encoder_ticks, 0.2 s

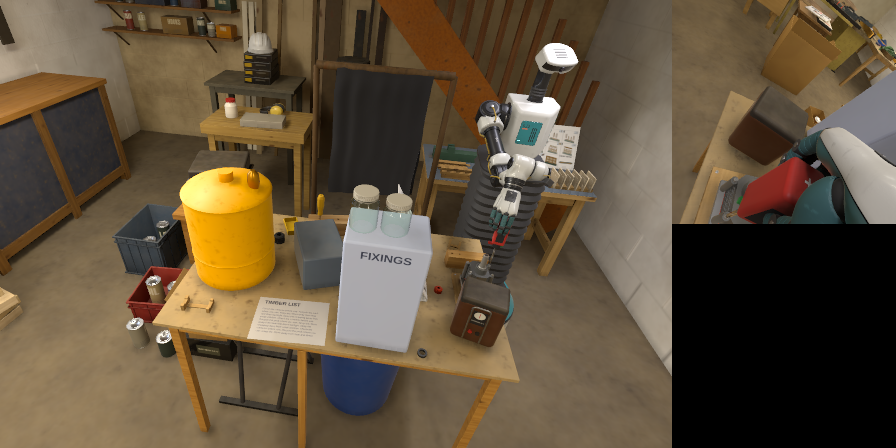R joints 54 -14 71 -21 -91 15, 653 -141 301, -2 1 -100, 97 -23 -2, 36, tips 14 22 124, 22 72 125, 5 73 125, -12 64 121, -28 68 109. Torso joints 410. Base. Camera 1838 -522 1038, -80 -15 -57, -22 97 5
2665,1887,2861,1806,1014,2223,36,14,22,124,22,72,125,5,73,125,-12,64,121,-28,68,109,410,0,0,2048

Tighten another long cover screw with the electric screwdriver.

2661,1886,2858,1803,1016,2228,20,23,61,109,21,48,117,4,58,119,-12,64,121,-27,68,109,410,0,0,2048
